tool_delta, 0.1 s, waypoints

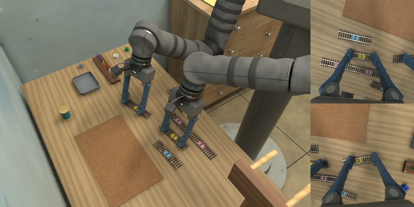R -87 712 590, -20 95 -24, -76 0 65, 62. L 49 712 462, -23 95 -21, -66 0 75, 62. Camera 732, -1 77 64, 100 1 0

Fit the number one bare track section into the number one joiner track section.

R491489506498500507500 L495500510500499501496
